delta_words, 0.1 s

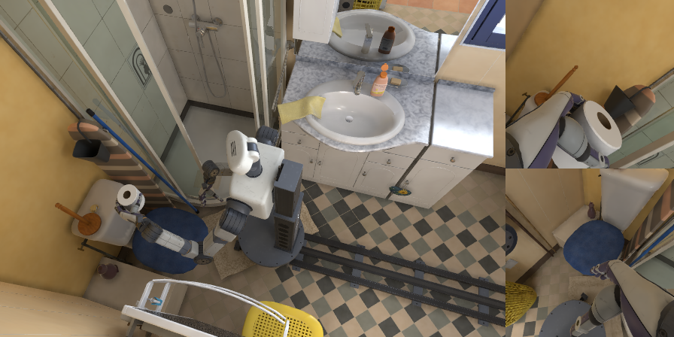R -356 1720 660, 39 79 -47, -91 42 -5, 96, tips 15 -12 123, 21 106 124, 4 106 125, -13 107 122, -28 104 102. L -697 1428 581, -20 12 97, 98 0 20, 89, tips 15 12 122, 21 -91 126, 4 -92 126, -13 -92 122, -28 -90 109. Base. Camera 2524, -7 89 45, 100 8 0

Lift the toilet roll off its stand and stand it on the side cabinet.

R right 1 tipaway 0t500500500 L right 1 up 1 tipaway 0 close 15t498493501i500509500m500506500r500503500l500501501 B479499479
